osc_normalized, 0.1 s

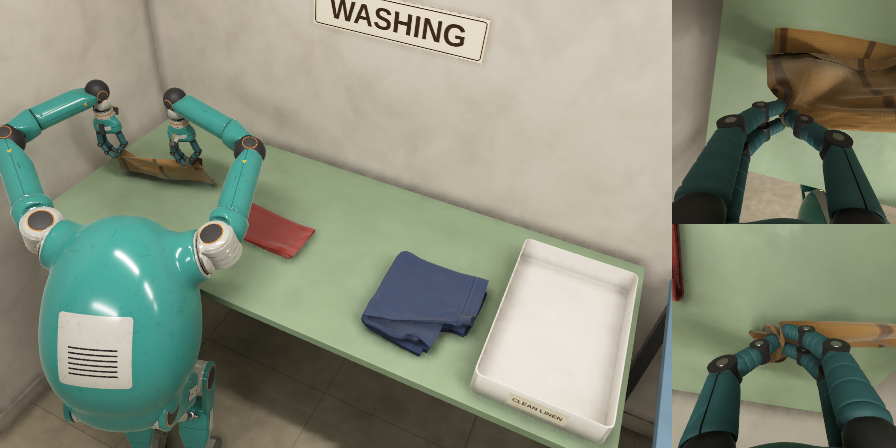R 572 -12 143, 6 0 -100, 5 100 0, 0, tips 0 -12 144, 12 5 146, -12 3 146. L 593 237 140, 6 -1 -100, -8 -100 0, 0, tips 0 8 146, 12 -6 146, -12 -5 147. Base. Camera -1011 -591 1297, 75 4 -66, 8 -100 3

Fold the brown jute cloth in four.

[0.041, 0.003, 0.079, -0.004, -0.020, 0.038, 1.00, 0.000, 0.000, 0.000, 0.000, 0.000, 0.000, 0.000, 0.000, 0.000, -0.001, 0.000, 0.080, -0.001, -0.012, 0.042, 1.00, 0.000, 0.000, 0.000, 0.000, 0.000, 0.000, 0.000, 0.000, 0.000, 0.000, 0.000, 0.000]
